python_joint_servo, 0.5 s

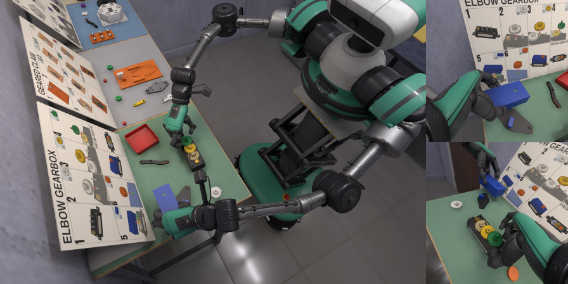R joints 89 48 -84 90 93 -49 15, 588 -104 59, -16 28 -95, 87 49 0, 30, tips 16 16 107, 16 78 108, 6 44 74, -10 39 65, -21 39 59. L joints 70 17 -33 55 57 -61 24, 733 104 82, 0 -56 -83, -100 1 0, 46, tips 15 -17 124, 23 -78 125, 6 -78 125, -10 -43 55, -22 -42 51. Torso joints 220. Base. Camera 753 334 795, -28 -45 -85, -88 47 5
right.servo_j([1.554, 0.835, -1.467, 1.565, 1.622, -0.850, 0.263])
right.gripper.move(0.030)
right.move_thumb(0.016, 0.016, 0.107)
right.move_index(0.016, 0.078, 0.108)
right.move_middle(0.006, 0.044, 0.074)
right.move_ring(-0.010, 0.039, 0.065)
right.move_little(-0.021, 0.039, 0.059)
left.servo_j([1.220, 0.305, -0.580, 0.962, 0.993, -1.058, 0.427])
left.gripper.move(0.046)
left.move_thumb(0.015, -0.017, 0.124)
left.move_index(0.023, -0.078, 0.125)
left.move_middle(0.006, -0.078, 0.125)
left.move_ring(-0.010, -0.043, 0.055)
left.move_little(-0.022, -0.042, 0.051)
torso.move(0.220)
base.move(0.000, 0.000, 0.000)

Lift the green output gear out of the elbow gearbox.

right.servo_j([1.564, 0.834, -1.501, 1.562, 1.631, -0.820, 0.259])
right.move_thumb(0.016, 0.017, 0.107)
right.move_index(0.016, 0.077, 0.108)
right.move_middle(0.006, 0.044, 0.075)
right.move_ring(-0.010, 0.040, 0.065)
left.servo_j([1.219, 0.306, -0.581, 0.966, 0.990, -1.058, 0.432])
left.gripper.move(0.032)
left.move_thumb(0.020, -0.060, 0.108)
left.move_index(0.021, -0.054, 0.120)
left.move_middle(0.006, -0.056, 0.118)
left.move_little(-0.022, -0.041, 0.051)
